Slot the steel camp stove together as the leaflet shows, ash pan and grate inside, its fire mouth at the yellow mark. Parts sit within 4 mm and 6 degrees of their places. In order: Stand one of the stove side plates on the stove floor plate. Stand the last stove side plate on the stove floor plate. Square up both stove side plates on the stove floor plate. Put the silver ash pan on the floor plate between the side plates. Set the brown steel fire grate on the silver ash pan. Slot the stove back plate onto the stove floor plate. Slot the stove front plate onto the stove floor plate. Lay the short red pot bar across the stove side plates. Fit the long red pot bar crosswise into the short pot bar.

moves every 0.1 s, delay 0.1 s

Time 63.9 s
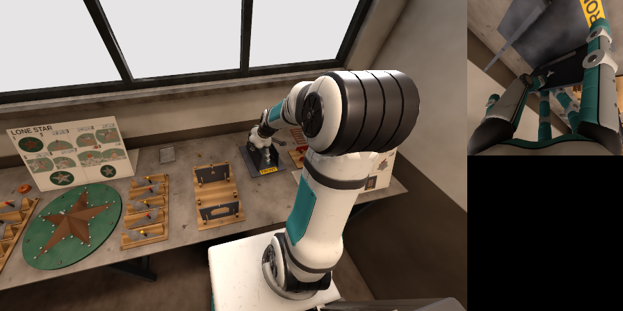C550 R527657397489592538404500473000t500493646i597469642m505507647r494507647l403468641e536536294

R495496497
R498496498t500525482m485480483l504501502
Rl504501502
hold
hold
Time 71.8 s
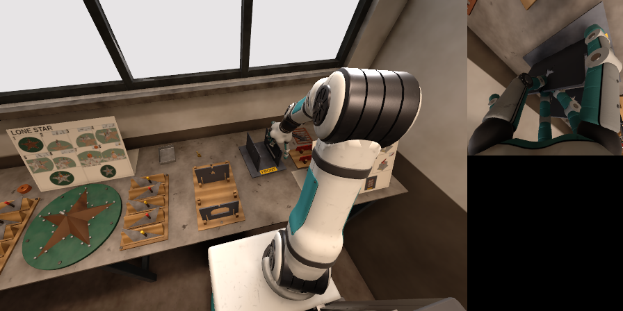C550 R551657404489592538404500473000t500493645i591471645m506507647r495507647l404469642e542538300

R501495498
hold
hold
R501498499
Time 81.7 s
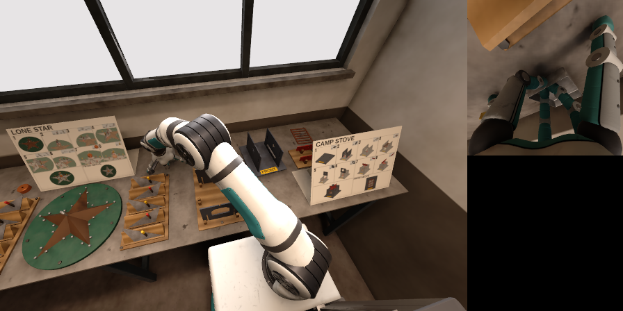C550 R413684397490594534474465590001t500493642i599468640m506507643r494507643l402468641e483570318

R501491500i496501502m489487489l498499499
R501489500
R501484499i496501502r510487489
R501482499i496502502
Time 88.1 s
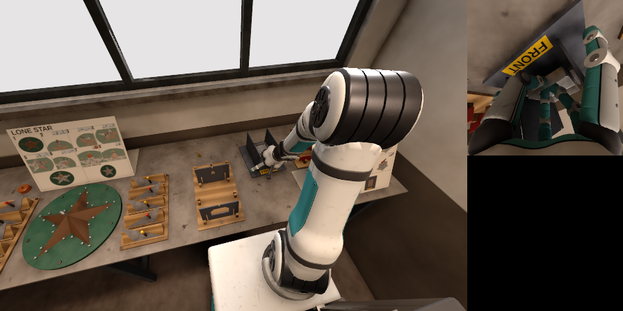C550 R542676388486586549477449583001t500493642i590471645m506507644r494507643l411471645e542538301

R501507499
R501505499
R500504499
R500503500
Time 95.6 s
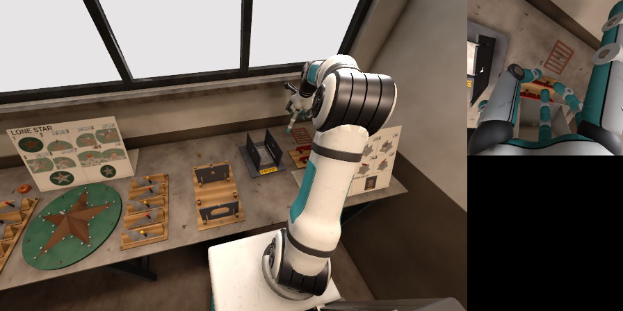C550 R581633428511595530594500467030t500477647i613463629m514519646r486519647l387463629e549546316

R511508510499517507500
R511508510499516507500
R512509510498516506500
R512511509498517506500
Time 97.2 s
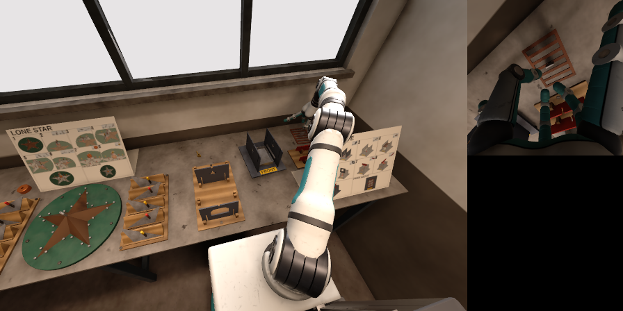C550 R606667445497599515516516403030t500477647i613463629m514519646r486519647l387463629e568587344

R501509500501503500500
R500502499501501499500
hold
hold
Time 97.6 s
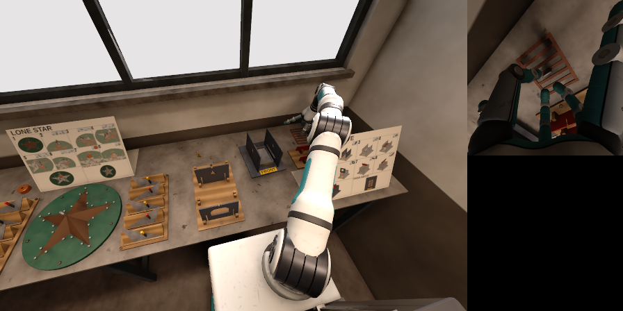C550 R607671446498599517512517402030t500477647i613463629m514519646r486519647l387463629e568588344

hold
hold
R499498498
hold
R499498499
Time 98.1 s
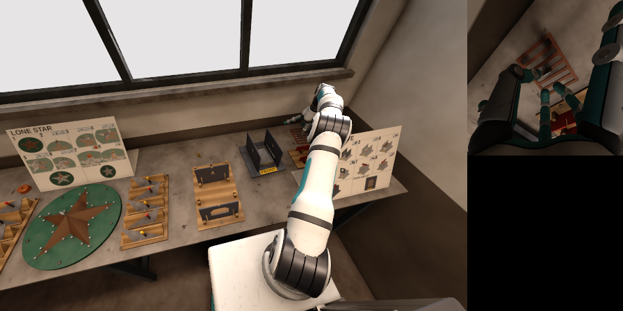C550 R606671446498599517512517402030t500477647i613463629m514519646r486519647l387463629e568587344

R499498499
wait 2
R501506498t500503500m498497500r502497500
R502514497501500500500t500505500m497496500r503496500
R501517498t500505500r503496500
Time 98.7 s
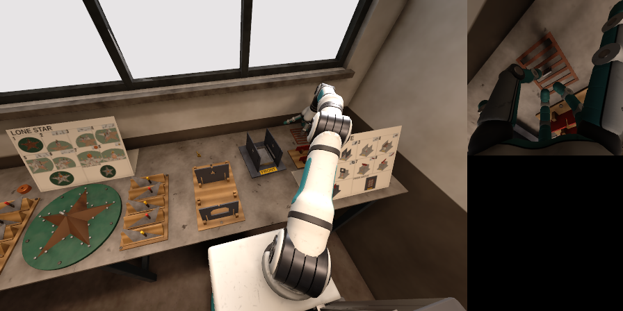C550 R607673446498599517512517402027t500479647i613463629m513518647r487518647l387463629e569588344

R500515499t500503499m499498499r502498499
R499513500t500510495i498501502m495493496r506492495l502501502
R499510500t500501499i499500500m499499499r501499499l500500499
R499505500t500506498i498501502m497495498r503495498l501500501
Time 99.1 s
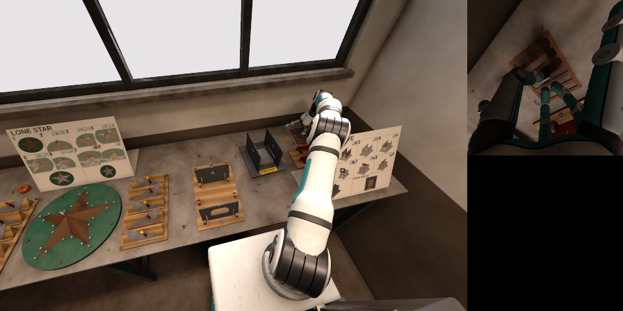C550 R607680446498598517512517402013t500487644i612464630m509513645r492512645l388464630e569591345

Rt500508496i495501504m495493496r505493496l504501503
Rt500512493i494502505m494491494r507491494l506502505
Rt500494503i502499498m502504503r498504503l498500498
Rt500496503i504499496m501503502r498503502l496499497
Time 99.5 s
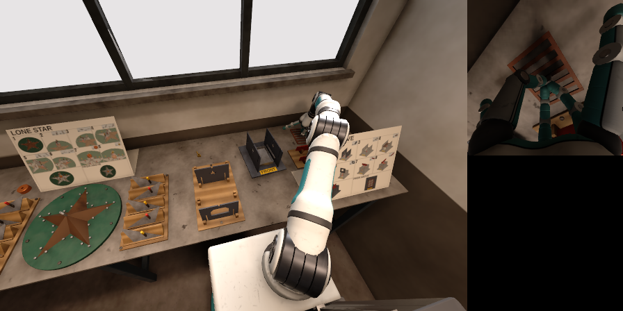C550 R607681446498598517512517402003t500492642i607465634m507508643r494508643l392465634e569591345

Rt500505497i501500500m496496497r503496497l499500500
Rt500518488i494502505m490487490r510487490l506502505
Rt500519487i494502505m489486489r511485489l506502505
Rt500515490i494502505m491488491l506502505
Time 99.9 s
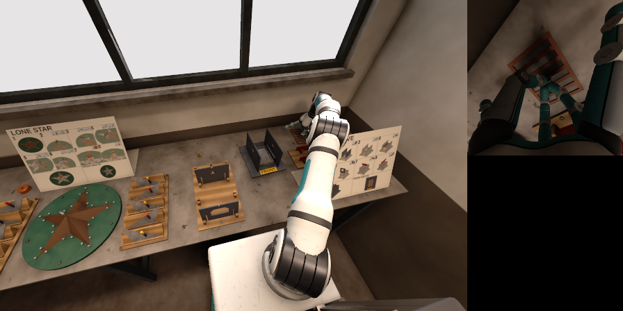C550 R607681446498598517512517402002t500492642i608465634m506508643r494508643l392465634e569591345

Ri494502505l506502505
Ri494502504r510487489l506502504
Ri494502504m491489491l506502504
R500498499
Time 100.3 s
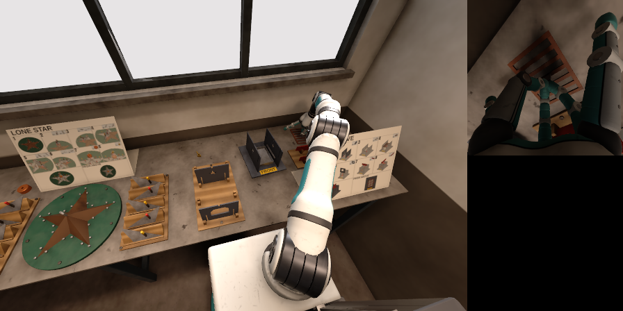C550 R607681446498598517512518402000t500496640i600467639m506507643r494507643l399468639e569591345

R500494499i494502503l505501503
R500487499i494502503l505501503
R499482499i494502503l505501503
R499481498t500491506i518494487m502505503r499504503l484495487
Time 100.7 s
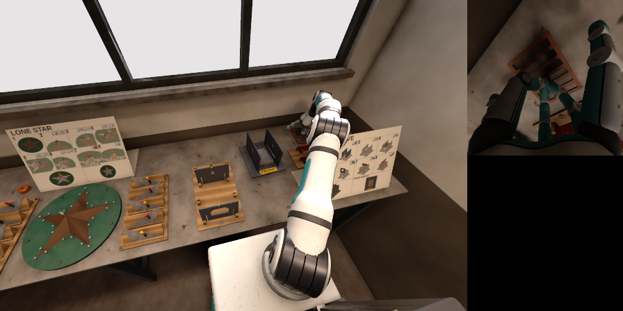C550 R607678446498598517512518402000t500497640i594469643m506506643r494506643l404469642e569589344

R499483498t500499501i516495490m497498498r504498498l486496490
R500489499t500508494i507498495m492491492r509491492l493498495
Rt500494504i507498494m501504503r499503502l493498494
Rt500496505m500503504r500502503
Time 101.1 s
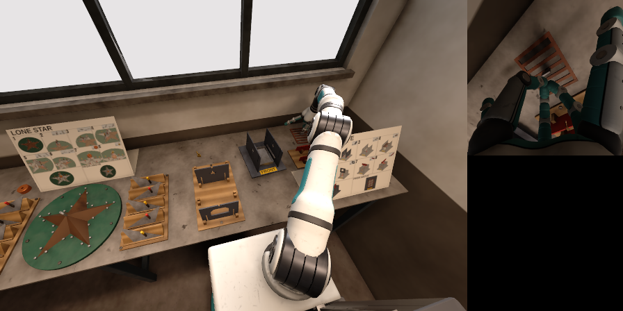C550 R607672446498598517512518402000t500495641i606466635m506505642r494505643l393465634e569587344

Rl494498495
Rt500502502m497499501r502499501
Rt500504500m496496500r503497500
Rt500496500m501502500r499503500
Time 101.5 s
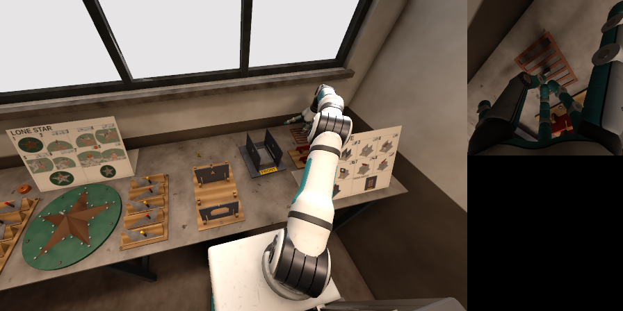C550 R607672446498598517512517402004t500491647i613463629m507509647r493508647l387463629e569587344

Rt500491500m503506500r497506500
Rm503506499
hold
hold
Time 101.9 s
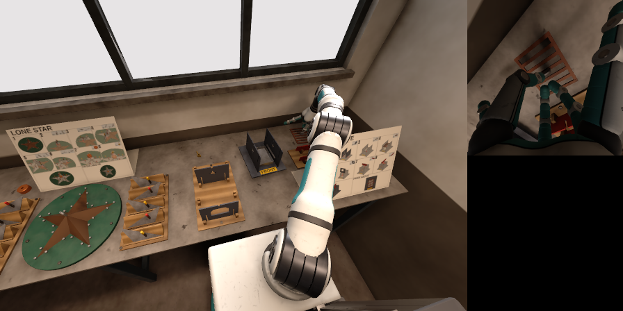C550 R607672446498598517512517402015t500484647i613463629m509512647r491512647l387463629e569587344

hold
R499501499
R499508499500500501500
R499513500
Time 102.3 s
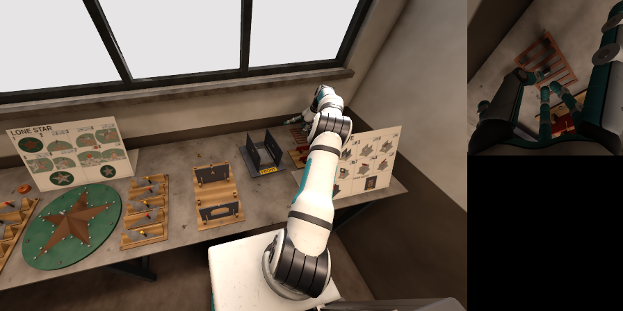C550 R607674446497598517512517402017t500483647i613463629m510513646r490513647l387463629e569588344

R500514500
R499512500
R499511500
R499508500
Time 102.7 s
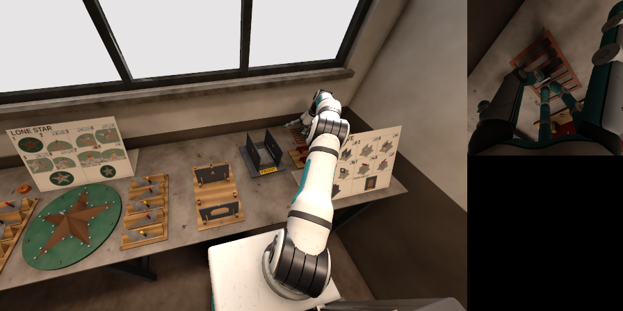C550 R607680446497598517512517402017t500483647i613463629m510513646r490513647l387463629e569591345

R500503499
hold
Rt500501500m500499500r501498500
Rt500505500m497497500r503496500
Rm497496500r504495500
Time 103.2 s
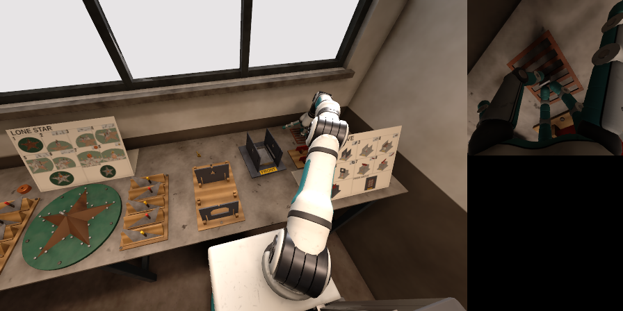C550 R607681447497598517512518402017t500483647i613463629m510513646r490513647l387463629e569593345

Rt500505500m497496500r504495499
Rt500505500m497496500r504495499
Rt500505500m497496500r504494501
Rt500501500m496496500r505494502
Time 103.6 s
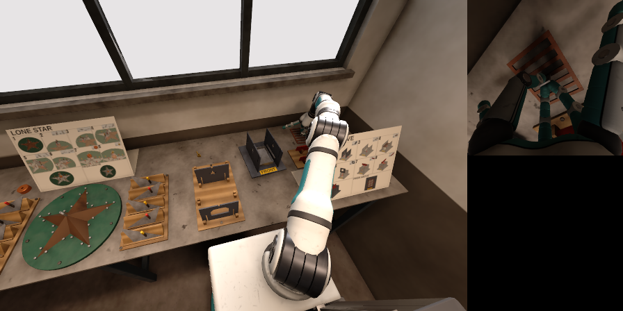C550 R607681447497598517512518402005t500490647i613463629m507509647r494508647l387463629e569593345

Rm495494501r502498500
Rt500509495i499500501m493492497r507491493l501500501
Rt500519488i497501503m489487488r512484486l504501503
Rt500527481i494502506m485482480r517478480l506502506
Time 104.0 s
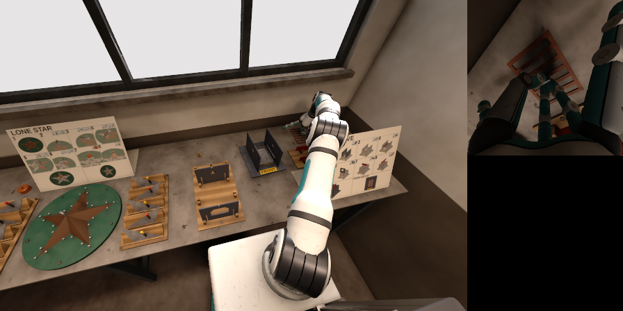C550 R607681447497598517512517402003t500489648i613463629m506506650r494507650l387463629e569592345

Ri493502506l506502505
Rt500526481i493502506r517478482l506502505
R499495499i494502505m486483484l506502505
R499491499i494502505l506502505
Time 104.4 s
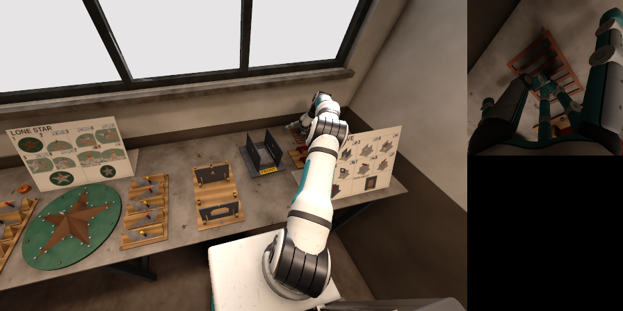C550 R607682447497599517512517402000t500491647i605466636m506506647r495506649l395466636e569593345

R500487499m486483485l506502504
R500484499
R500481499
R499481499r517476480l504501502
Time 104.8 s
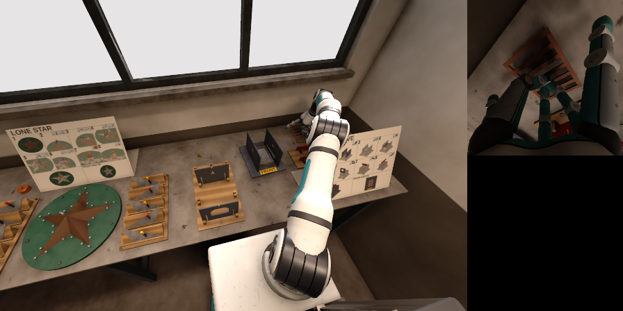C550 R607676447497598517512517402000t500493646i600467640m506506647r495506649l401468641e569590344

R499487498t500524483l505502503
R499493499
Rt500524482m486483485r518476479l505502503
hold
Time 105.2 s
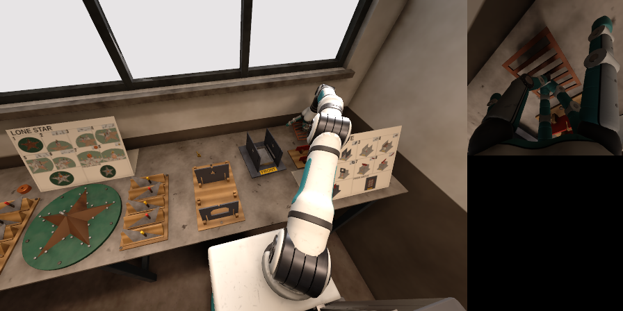C550 R607672447497598517512517402000t500493646i600467640m506506647r495506649l406470643e569589344

hold
R499491498
R498482497
R492472493499499499500
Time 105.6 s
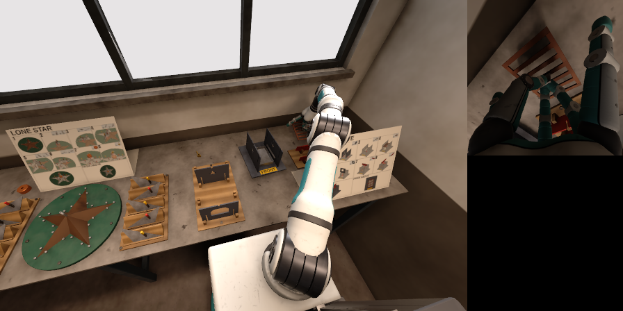C550 R607670446497598517512518402000t500493646i600467640m506507647r495506649l409471645e568587343

R484465488498498499500
R475463483498498500500m487484486r518475478
R469466478498497500500
R466470475497496499500
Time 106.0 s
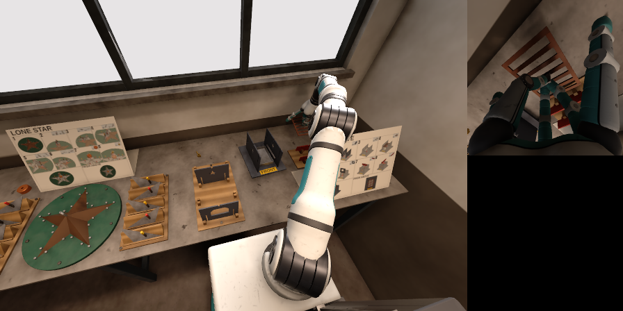C550 R600658442497599515514515402000t500493646i600467640m506507647r495506649l409471645e564576339

R464473474496496499500
R462477474495496499500
R461480473495496499500
R461482472496496499500m487484487r519474477
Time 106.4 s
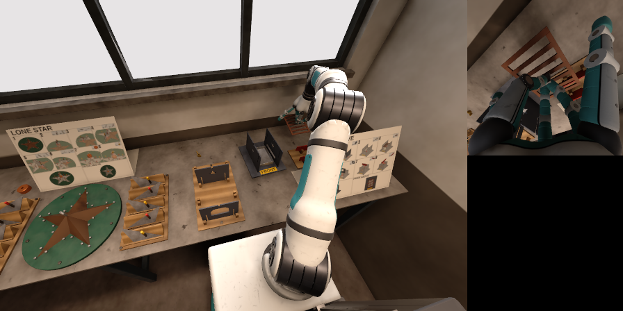C550 R582646430499600509521509403000t500493646i600467640m506507647r495506649l409471645e553558328

R461484471496496500500
R460486471497497500500
R460487471498498499500
R460488471498499500500
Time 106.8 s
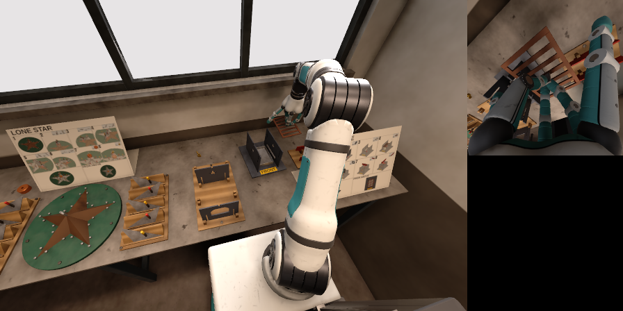C550 R567640420499600505526505403000t500493646i600467640m506507647r495506649l409471645e547550320

R460490471
R460493472499499500500
R462495472
R469499477t501523483m487485487r519473476
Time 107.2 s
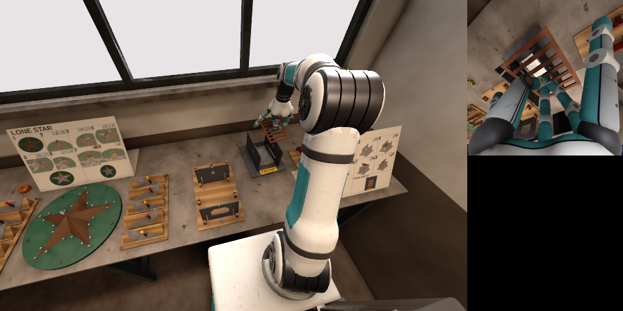C550 R546636406500600503527503404000t500493646i600467640m506507647r495506649l409471645e539540306

R478504483
R489508491
R497509497
R500506499
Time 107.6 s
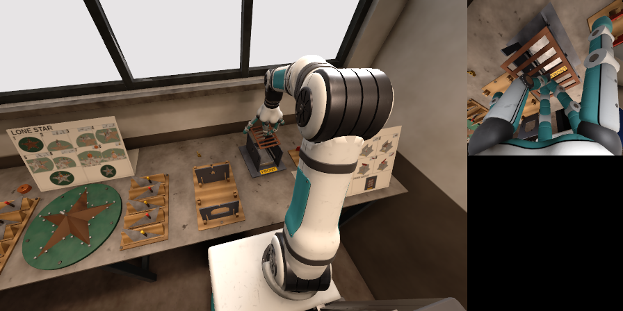C550 R538639400500600503527503404000t500493646i600467640m506507647r495506649l409471645e537539304

Rt501523483m487486488r520473475
hold
hold
hold
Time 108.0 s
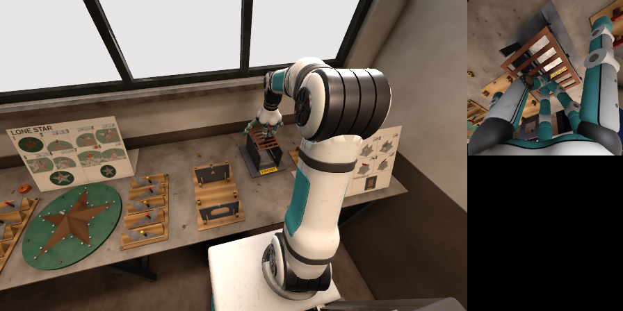C550 R538640400500600503527503404000t500493646i600467640m506507647r495506649l409471645e537539304

hold
R502499499
R502499500t501523483r520472474
Rt501523483m487487489
Rt501523483
Rt501523483r521472474
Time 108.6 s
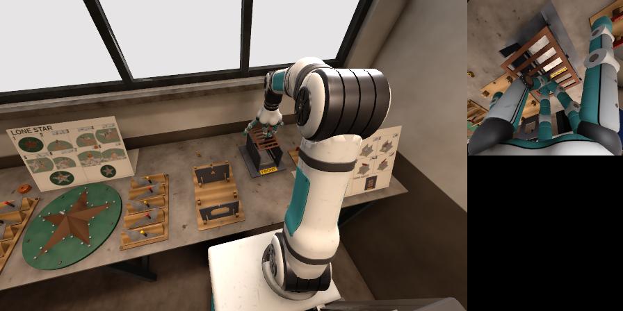C550 R538641401500600503527503404000t500493646i600467640m506507647r495506649l409471645e537539304

Rt501523483
R501499499t502523483r521472473
R501501499499500500500t501522484m485481482r519473475
R500502499498501500500
R500502500497501499500t501523484m485482483r520472474
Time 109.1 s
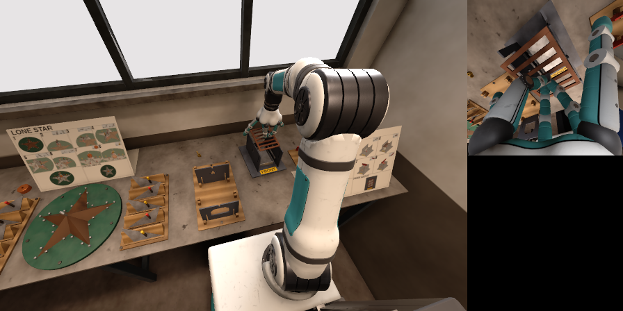C550 R538642401500600501527501404000t500493646i600467640m506506647r495506649l409471645e537540305

R500502499497500499500t501523484
R500502499498500499500t501523484
R500501499498500499500t501523483m485483484
Rt501523483
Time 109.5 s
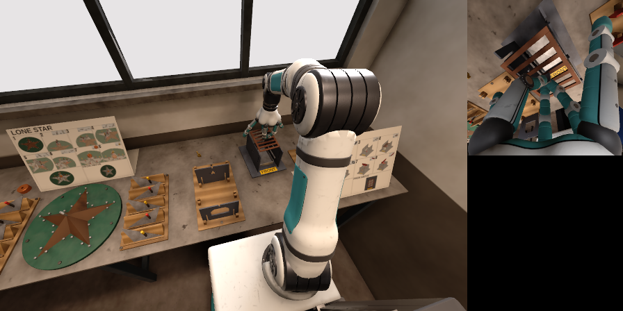C550 R538643400501600497526497404000t500493646i600467640m506506647r495506649l409471645e537541308

Rt501523484
Rt501523484
Rt501523484
R501499499t501523484
R500501499t501523484
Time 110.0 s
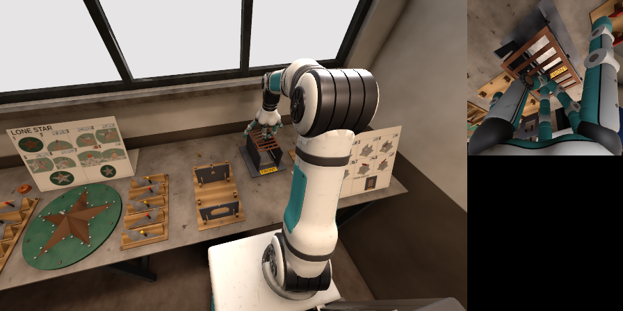C550 R538643400501600497527496404000t500493646i600467640m506506647r495506649l409471645e537541308

R500503499t501523484r520472473
R500504499t501523484
R500505499t501523484r520471473
R500506499t501523484m484483484
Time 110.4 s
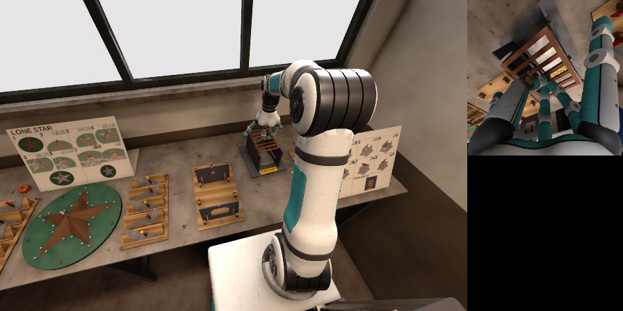C550 R538646400502600497527496404000t500492646i600467640m506506647r495506649l409471645e536542309

R501507499t501523484
R501508499t501523483
R501510499t501523483
R501513499t501523483r519472473
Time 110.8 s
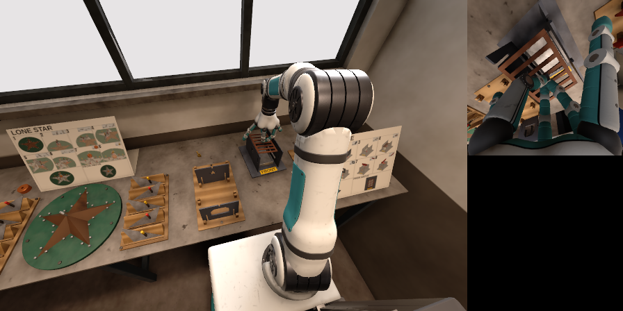C550 R538649400501600497527496404000t500492647i600467640m506506647r495505649l409471645e536542310

R500515499t501523484m485482484r519472475
R500517499t501523484
R500516499t501524483m486483485r519472474
R501515500t501524483
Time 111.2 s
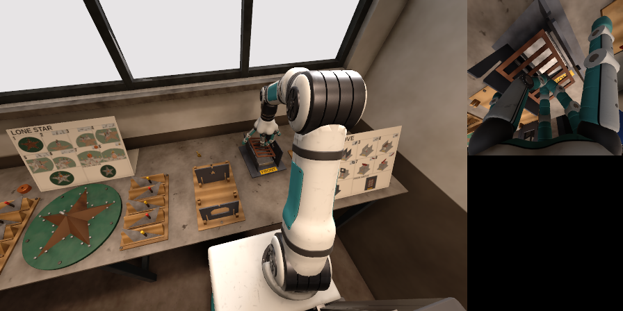C550 R538657400501600497527496404000t500492647i600467640m506506647r495505649l409471645e536544314

R501514499t501524483
R501512499t501524483
R501510499t501524483
R501509500t501524483
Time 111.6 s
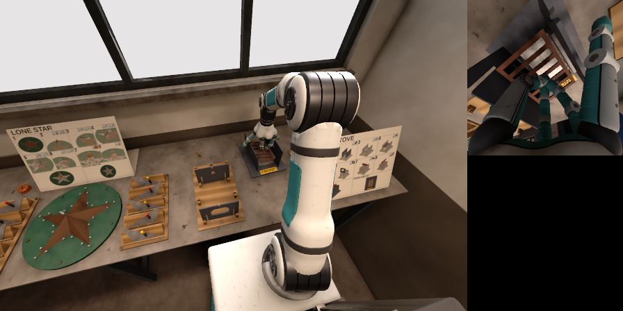C550 R538664400501600497527496404000t500492647i600467640m506505647r495505649l408471645e537546317

R500508500t501524483
R500506500t502524483m485483484
R500505500t502524483
Rt502524483r518472474
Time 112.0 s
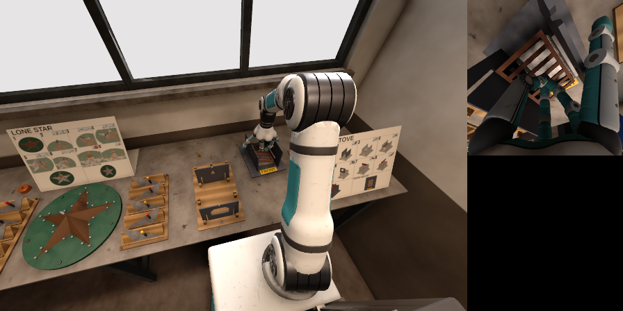C550 R538666401501600497527497404000t500492647i600467640m506505647r496505649l405470643e536547318

R499503499t502524483
Rt502524483
Rt502524483
R500502499t502524483
R501499499500500500500t502524483
R501496499t502524483
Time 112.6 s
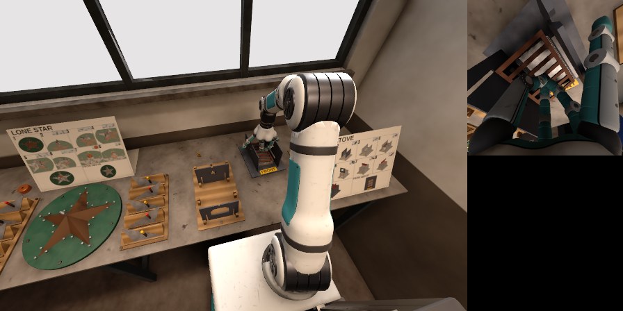C550 R538666401501600497527497404000t500492647i600467640m506505647r496505649l405471643e537547318

R501494499t502524483
R501493499t502524483
R501492499t502524483r518472474
R501492499t502524483
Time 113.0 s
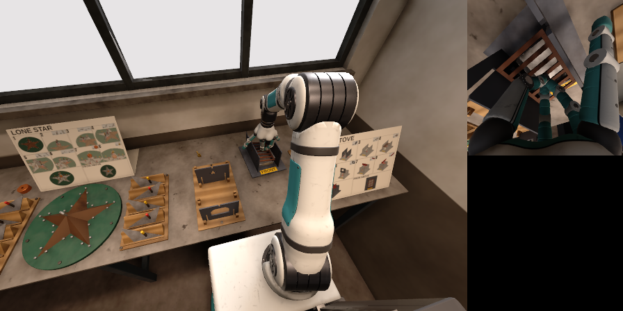C550 R538664401501600497527497404000t500492647i600467640m506505646r495505649l408471644e537546317

R501494499t502524483
Rt502524483
R501498499t502524483m485483484
Rt502524483
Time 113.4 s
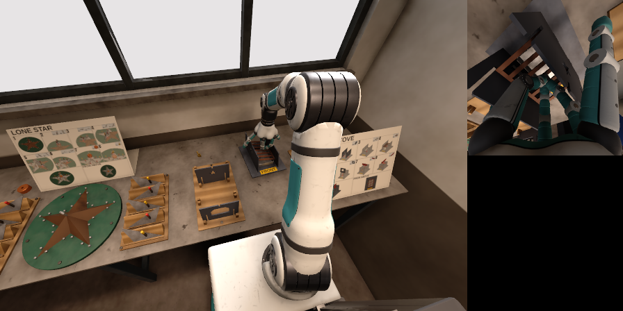C550 R539663401501600497527497404000t500491647i600467640m506505646r495505649l408471645e537546316

Rt502524483
Rt502524483
Rt502523483
R502499499t502523483
Rt502523483
R502499500t502524484
R503499500t502524484
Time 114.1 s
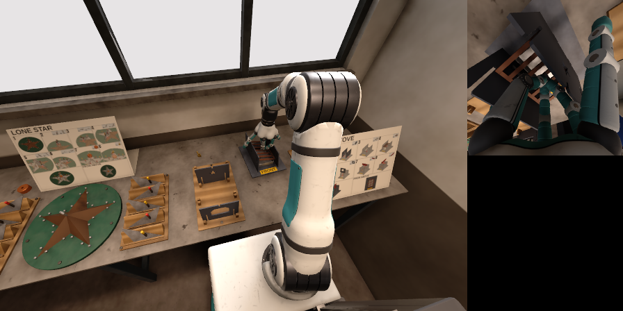C550 R539663401501600497527497404000t500491647i600467640m506505646r495505649l408471645e537546316

R503500500t502524484
Rt502524483r517472474
R502499499t502524483
R502499499t502524483
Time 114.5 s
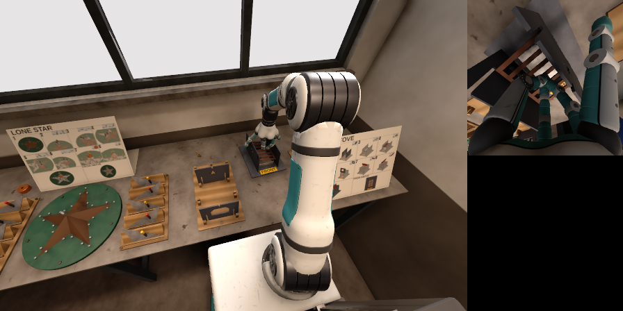C550 R540663401501600497527497404000t500491647i600467640m506505646r495505649l409471645e537546317

R502499500t502524483
R502499500t502524483
Rt502524483
R502499499t502524483
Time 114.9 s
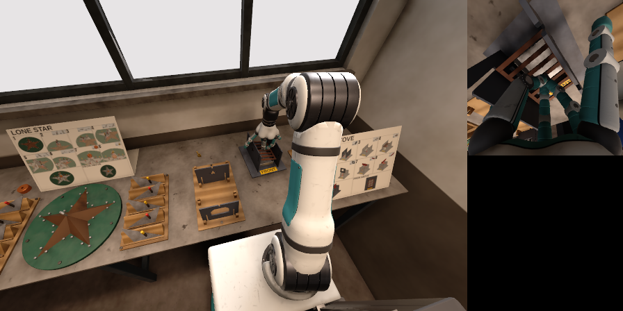C550 R540664401501600497527497404000t500491647i600467640m506505646r495504649l409471645e538546317

Rt502524483
Rt502524483r517472475
Rt502524483
Rt502524483
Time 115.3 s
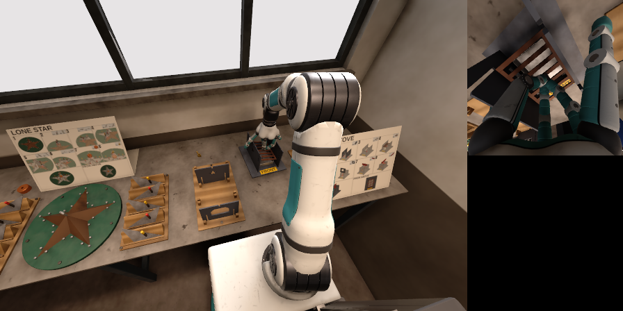C550 R540664401501600497527497404000t500491647i600467640m506505646r495505649l409471645e538546317

Rt502524483
Rt502524483
Rt502524483
Rt502524483
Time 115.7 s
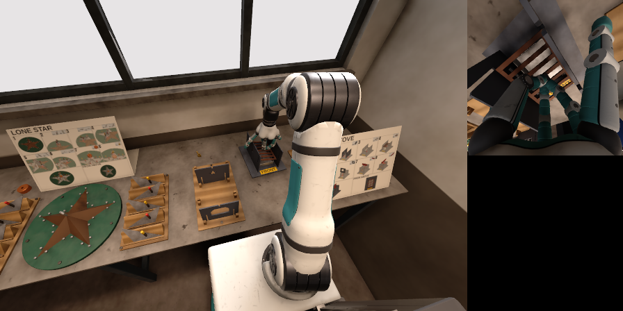C550 R540664401501600497527497404000t500491647i600467640m506505646r495504649l409471645e538546317

Rt502524483
Rt502524483
Rt502524483
Rt502524483
R501499499t502524483
